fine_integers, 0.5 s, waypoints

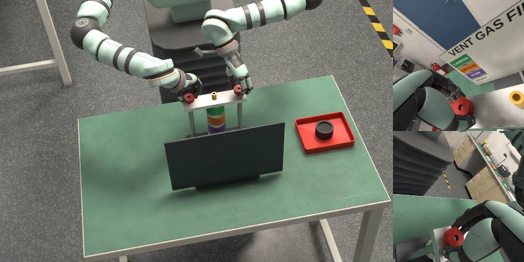R 479 -81 226, 0 -1 -100, -59 81 0, 25, tips 12 20 104, 18 58 105, 3 58 104. L 481 68 227, 0 0 -100, -85 -52 -1, 25, tips 13 -20 104, 18 -58 105, 4 -58 105. Base. Camera 1727 -168 1479, -66 5 -75, 17 98 -8
47857,-8080,22562,9742,-29806,54,2533,1243,2030,10396,1824,5797,10484,336,5850,10442,48075,6813,22655,-27383,15317,-53,2532,1271,-1983,10444,1767,-5754,10508,368,-5797,10498,0,0,0

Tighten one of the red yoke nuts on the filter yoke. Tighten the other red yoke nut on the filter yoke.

47773,-7976,22630,-6402,-30725,181,921,1439,3855,9926,1691,4701,10202,336,5449,10342,47920,6901,22597,-16240,26858,13,852,1441,-3695,9901,1709,-4633,10178,353,-5308,10275,1,-2,0
